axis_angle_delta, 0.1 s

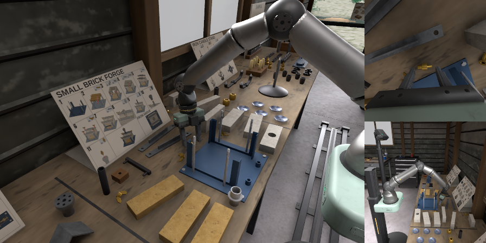R 595 78 31, -20 10 -97, -49 -87 1, 53. Base. Camera 242 708 556, 45 -72 -52, -85 -53 0

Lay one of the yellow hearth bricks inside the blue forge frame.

position: 0.1 0.0 4.3; rotation: -0.36 0.91 0.22 0.1
